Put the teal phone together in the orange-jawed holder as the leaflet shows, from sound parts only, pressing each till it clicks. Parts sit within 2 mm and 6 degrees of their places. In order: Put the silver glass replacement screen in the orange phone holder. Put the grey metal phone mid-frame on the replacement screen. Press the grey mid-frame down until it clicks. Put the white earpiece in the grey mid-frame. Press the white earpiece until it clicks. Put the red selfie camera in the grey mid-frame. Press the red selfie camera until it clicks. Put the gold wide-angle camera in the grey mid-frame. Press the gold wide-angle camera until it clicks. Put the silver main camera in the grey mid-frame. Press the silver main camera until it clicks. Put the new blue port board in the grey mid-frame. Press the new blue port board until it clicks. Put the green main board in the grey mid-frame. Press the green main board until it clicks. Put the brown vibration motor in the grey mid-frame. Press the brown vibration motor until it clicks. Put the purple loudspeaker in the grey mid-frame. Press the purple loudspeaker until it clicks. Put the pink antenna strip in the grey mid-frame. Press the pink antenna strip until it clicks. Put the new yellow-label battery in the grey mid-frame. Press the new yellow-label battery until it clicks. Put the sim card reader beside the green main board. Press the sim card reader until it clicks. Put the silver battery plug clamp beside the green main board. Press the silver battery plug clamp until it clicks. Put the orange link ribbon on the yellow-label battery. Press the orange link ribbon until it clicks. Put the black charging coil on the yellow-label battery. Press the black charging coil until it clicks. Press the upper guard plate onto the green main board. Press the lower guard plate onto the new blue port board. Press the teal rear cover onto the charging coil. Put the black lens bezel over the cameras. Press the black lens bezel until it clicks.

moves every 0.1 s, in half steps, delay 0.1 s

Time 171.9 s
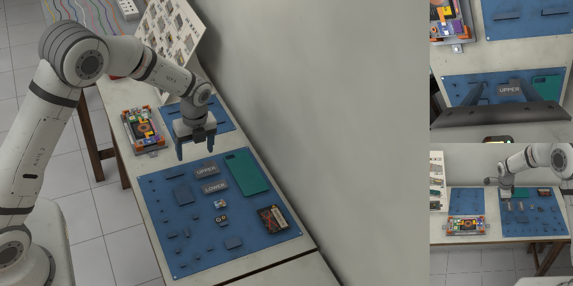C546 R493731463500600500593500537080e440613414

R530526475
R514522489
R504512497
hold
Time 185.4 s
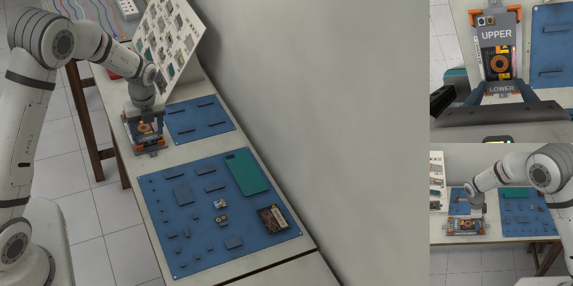C546 R455734487500600500593500537071e424613426

R500510500
R500510500
R500516500
R500520500
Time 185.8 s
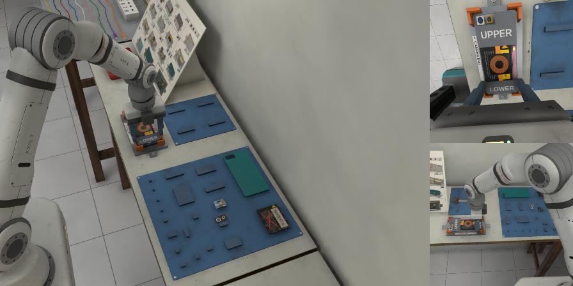C546 R455736487500600500593500537071e424614427

R498524499
hold
hold
R500520500
hold
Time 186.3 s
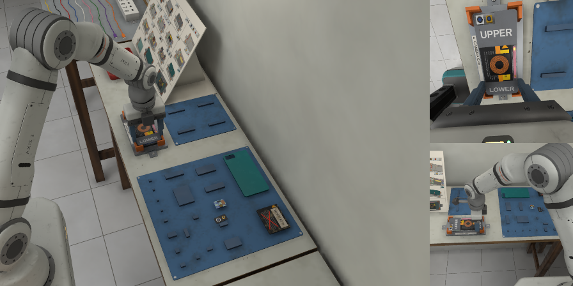C546 R455736487500600500593500537071e424614427

R500518500
R500510500
R500502500500500500510
R500500500500500500506
hold
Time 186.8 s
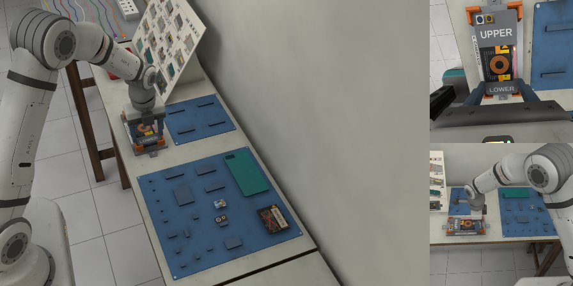C546 R455736487500600500593500537071e424614427

hold
R501498498
R504482497
R514468494
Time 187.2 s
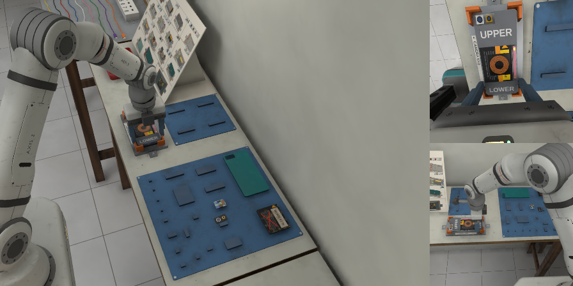C546 R455736487500600500593500537077e424614427

R543470481
R574480468500500500508
R593492462
R598498460
